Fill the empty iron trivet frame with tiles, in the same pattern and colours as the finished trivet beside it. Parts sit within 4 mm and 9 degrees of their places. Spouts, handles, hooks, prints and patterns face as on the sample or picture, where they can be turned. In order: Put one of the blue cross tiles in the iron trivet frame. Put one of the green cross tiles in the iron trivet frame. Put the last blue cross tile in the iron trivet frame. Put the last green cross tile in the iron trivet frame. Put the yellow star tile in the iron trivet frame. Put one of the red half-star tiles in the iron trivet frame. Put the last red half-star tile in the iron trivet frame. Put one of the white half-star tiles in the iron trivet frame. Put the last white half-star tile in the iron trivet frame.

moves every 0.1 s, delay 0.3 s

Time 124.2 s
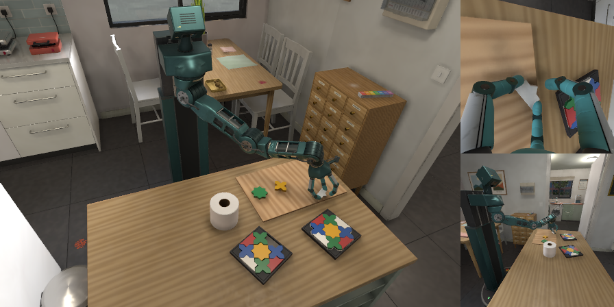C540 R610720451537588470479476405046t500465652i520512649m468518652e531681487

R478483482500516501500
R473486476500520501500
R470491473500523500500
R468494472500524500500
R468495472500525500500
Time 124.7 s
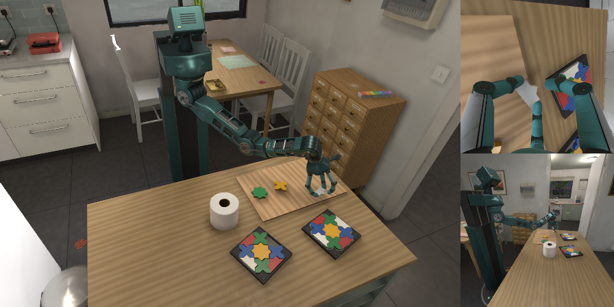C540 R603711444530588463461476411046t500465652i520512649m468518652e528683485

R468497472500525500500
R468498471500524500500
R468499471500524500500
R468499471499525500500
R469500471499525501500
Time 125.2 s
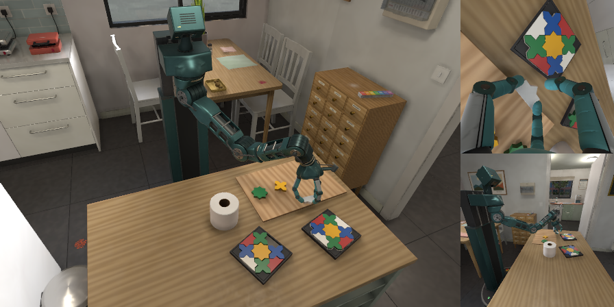C540 R585709428511588454425477438046t500465652i520512649m468518652e522688480

R469502472500524501500
R468503471500524500500
R468504470499524500500
R468505471499524500500
R468507472500524500500
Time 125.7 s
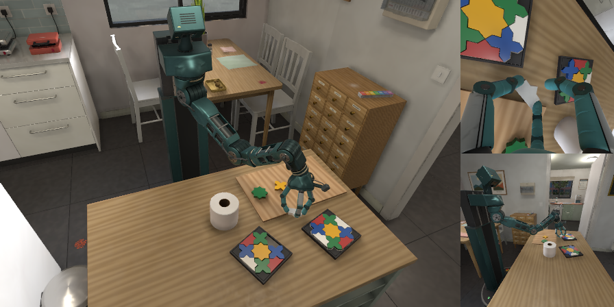C540 R566709412488588454405476479046t500465652i520512649m468518652e517688475

R472508474500522500500
R476508477499518500500
R483507484499513500500
R490504491500508500500
R495502496
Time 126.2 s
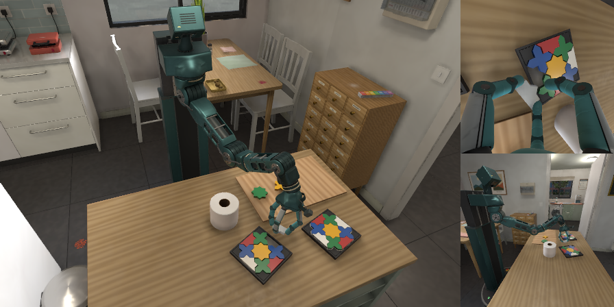C540 R549713397469588464405476522046t500465652i520512649m468518652e513684469

hold
hold
hold
hold
hold
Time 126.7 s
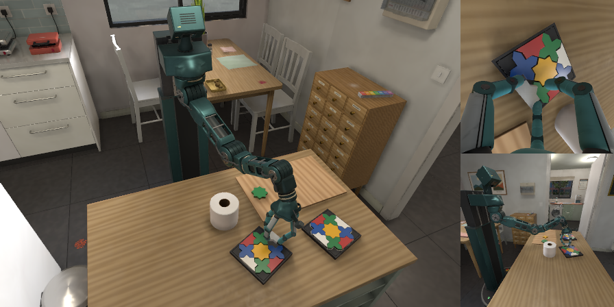C540 R545715393466588467408476532046t500465652i520512649m468518652e512683467

hold
R501502500
R501504499
R501506499
R500507498499500500500
R500507499
R499505499
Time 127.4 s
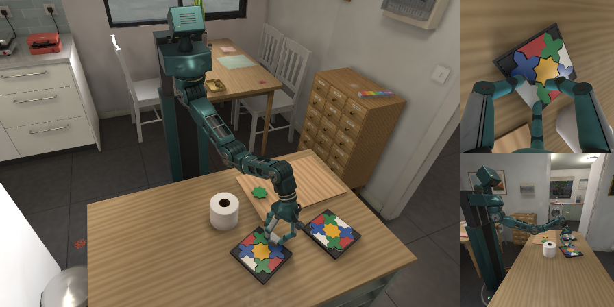C540 R545716393466588467408476532046t500465652i520512649m468518652e512683468

R499502498
R498500498
hold
R499500500
hold
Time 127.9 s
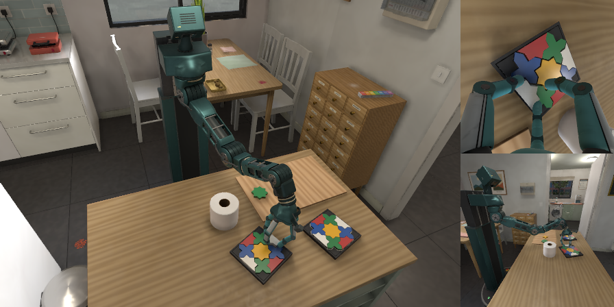C540 R545719392466588466408476532046t500465652i520512649m468518652e511684468

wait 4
Rt500505499m505496499
Rt500499500m501500500
R499499499i501501500m499500500
Rt500498500i502501500m499501500
Rt500498500i503502500m498501500
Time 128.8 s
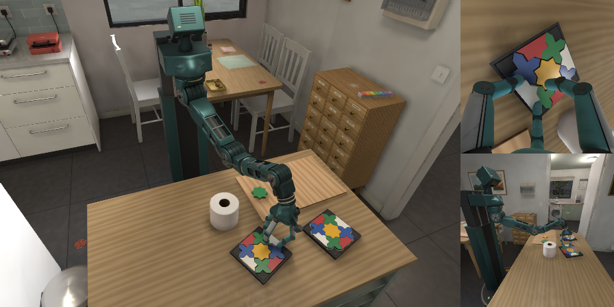C540 R545719392466588466408476532047t500465652i520512649m468519652e511684468

Rt500498500m498501500
Rt500498500i502501501m498501500
Rt500499500i508505502
Rt500498500i510506503
R500498500t500493500i515508502m495503500
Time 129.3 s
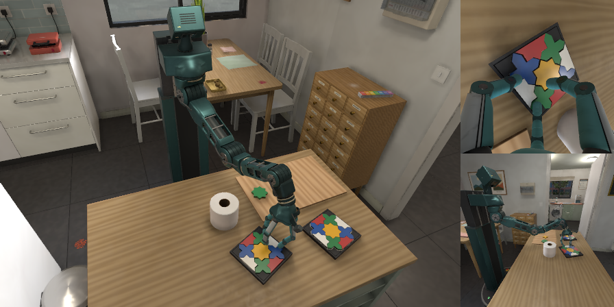C540 R544718392466588466408476532053t500461652i523513649m465520652e511684468

R500495500500499500500t500488500i516509501m490506500
R500489499t500489500i513507501
R499483498500497500500
R498476494500493500500
R498471490500490500500
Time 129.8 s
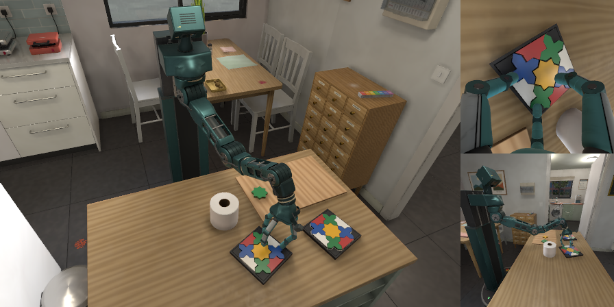C540 R544716392466588466408476531081t500451652i541524652m457525652e511683467

R497470487500488500500
R497474487501488500500
R498482490500491500500
R498489494500494500500
hold
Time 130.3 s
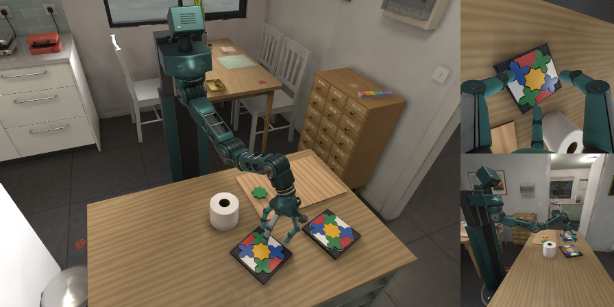C540 R544703387472588461404476516086t500448652i545526653m455526652e510676463

R500498499500499500500
R500500500
hold
hold
hold
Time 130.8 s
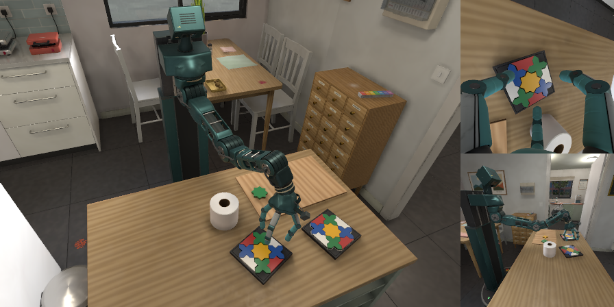C540 R543699384475588459403476508087t500448652i545526653m455526652e509671461

hold
hold
hold
hold
hold
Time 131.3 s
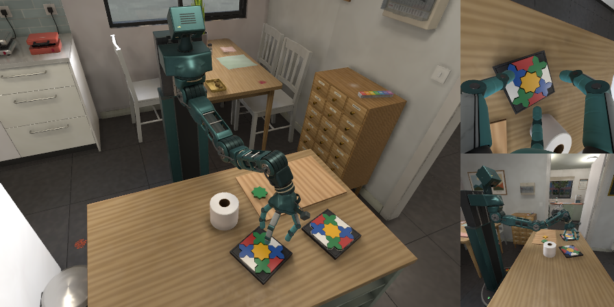C540 R543699384475588459403476508087t500448652i545526653m455526652e509671461

hold
hold
hold
hold
hold
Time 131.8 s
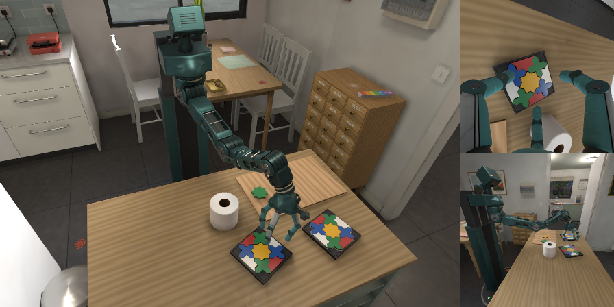C540 R543699384475588459403476508087t500448652i545526653m455526652e509671461

done
